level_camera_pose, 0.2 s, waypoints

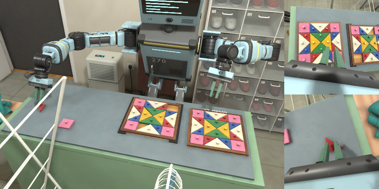R -534 796 1002, -15 87 -47, -96 -1 29, 16. L 345 683 909, -26 83 -50, -89 -1 46, 15. Base. Camera 858, 1 60 80, 100 -1 0
R367699500485587453404499529016 L586671477474583450411499546015 B500500500

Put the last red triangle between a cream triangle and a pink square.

R366699500485587453404499529016
